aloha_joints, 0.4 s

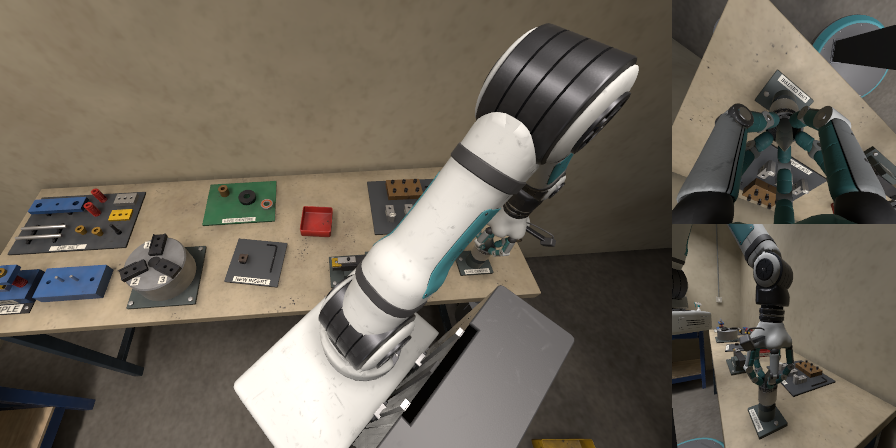R joints 97 27 116 0 38 -132, -1 -468 125, 0 0 -100, 82 57 0, 30, tips 0 -23 146, 22 -6 146, 13 18 145, -13 19 145, -22 -6 145. Torso joints 767. Camera -10 133 842, 40 -40 -82, -71 -71 0
[1.699, 0.464, 2.020, 0.000, 0.657, -2.309, 0.19, 0.000, -0.023, 0.146, 0.022, -0.006, 0.146, 0.013, 0.018, 0.145, -0.013, 0.019, 0.145, -0.022, -0.006, 0.145, 0.767]

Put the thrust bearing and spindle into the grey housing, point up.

[1.698, 0.443, 2.021, 0.000, 0.677, -2.308, 0.27, 0.000, -0.031, 0.146, 0.031, -0.010, 0.146, 0.018, 0.024, 0.146, -0.018, 0.024, 0.146, -0.029, -0.010, 0.146, 0.767]
